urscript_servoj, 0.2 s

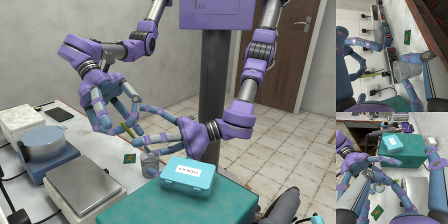R joints 44 2 56 76 -94 95, 809 -97 941, 33 70 -63, 48 -70 -53, 1, tips 0 -10 163, 121 0 175, 0 11 163, -121 0 174. L joints 36 -7 43 89 -71 -28, 758 -67 842, 36 -88 -31, -74 -6 -67, 166, tips 0 47 177, 138 0 161, 0 -138 161, -52 0 179. Camera 1251 175 1231, -85 -31 -43, -33 94 -2
servoj([0.7705, 0.0418, 0.9756, 1.3329, -1.6381, 1.6500]) # right
rq_move(254) # right
set_thumb([0.000, -0.010, 0.163]) # right
set_index([0.121, 0.000, 0.175]) # right
set_middle([0.000, 0.011, 0.163]) # right
set_ring([-0.121, 0.000, 0.174]) # right
servoj([0.6198, -0.1308, 0.7487, 1.5528, -1.2409, -0.4933]) # left
rq_move(38) # left
set_thumb([0.000, 0.047, 0.177]) # left
set_index([0.138, 0.000, 0.161]) # left
set_middle([0.000, -0.138, 0.161]) # left
set_ring([-0.052, 0.000, 0.179]) # left

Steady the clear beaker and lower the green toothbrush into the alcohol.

rq_move(255) # right
set_thumb([0.000, -0.007, 0.161]) # right
set_index([0.122, 0.000, 0.175]) # right
set_middle([-0.001, 0.005, 0.159]) # right
set_ring([-0.122, 0.000, 0.174]) # right
rq_move(60) # left
set_thumb([0.000, 0.040, 0.175]) # left
set_index([0.140, 0.000, 0.161]) # left
set_middle([0.000, -0.140, 0.161]) # left
set_ring([-0.049, 0.003, 0.179]) # left
